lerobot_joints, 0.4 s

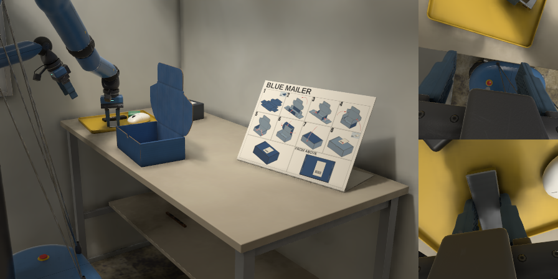R joints -47 40 30 0 -69 -21, 450 184 17, 0 0 -100, 93 -38 0, 32. L joints 8 -40 141 3 -76 -8, 286 231 161, 42 0 -91, 0 -100 0, 80. Torso joints 758. Base. Camera -350 -1767 574, 53 79 -29, 83 -56 0
{"right_j1.pos": -47.3, "right_j2.pos": 39.8, "right_j3.pos": 29.6, "right_j4.pos": -0.1, "right_j5.pos": -69.5, "right_j6.pos": -20.5, "right_grip.pos": 34, "left_j1.pos": 7.8, "left_j2.pos": -40.4, "left_j3.pos": 141.0, "left_j4.pos": 3.3, "left_j5.pos": -75.8, "left_j6.pos": -8.2, "left_grip.pos": 85, "t1.pos": 757.5, "forward.pos": 0.0, "left.pos": 0.0, "turn_left.pos": 0.0}

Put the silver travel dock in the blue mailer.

{"right_j1.pos": -47.2, "right_j2.pos": 38.0, "right_j3.pos": 34.5, "right_j4.pos": -0.1, "right_j5.pos": -72.6, "right_j6.pos": -20.5, "right_grip.pos": 9, "left_j1.pos": 7.8, "left_j2.pos": -40.4, "left_j3.pos": 141.1, "left_j4.pos": 3.3, "left_j5.pos": -75.8, "left_j6.pos": -8.1, "left_grip.pos": 85, "t1.pos": 757.5, "forward.pos": -0.1, "left.pos": 0.0, "turn_left.pos": 0.0}
